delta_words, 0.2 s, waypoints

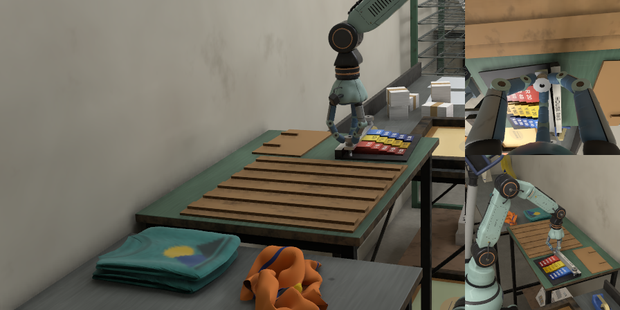R 259 502 1880, 1 100 -1, -51 1 86, 22, tips 0 -20 146, 17 8 146, -14 11 145. Base. Camera 559, -2 27 96, 100 7 0

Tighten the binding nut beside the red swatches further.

R near 1 cw 3 close 15t500528484i467486477m522470477 B500500500
